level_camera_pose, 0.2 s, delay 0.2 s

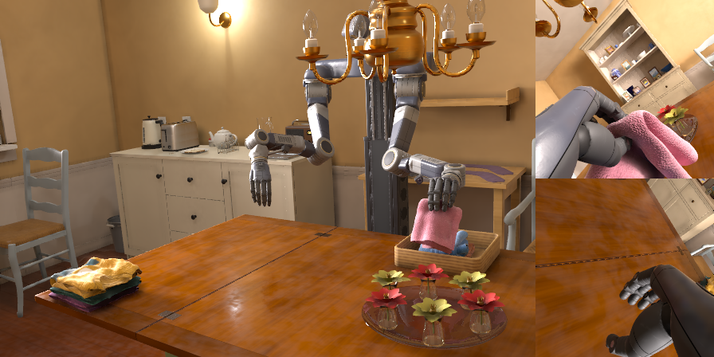R -37 460 1911, 0 100 0, 5 0 -100, 50, tips 15 14 124, 21 79 125, 4 80 125, -13 80 122, -28 82 110. L 447 421 1503, -35 66 -67, 33 75 57, 1, tips 11 -43 122, 22 -58 126, 5 -61 127, -13 -51 121, -28 -52 110. Base. Camera 1362, -1 19 98, 100 7 0
R491615728500600500505500400050t500500500i500500500m500500500r500500500l500500500 L612605626465566433533575557001t500500500i500500500m500500500r500500500l500500500 B500500500

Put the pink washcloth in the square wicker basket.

R491615728500600499505499400050 L613609627469567433533574559000t510462476i497527487m500518491r501506497
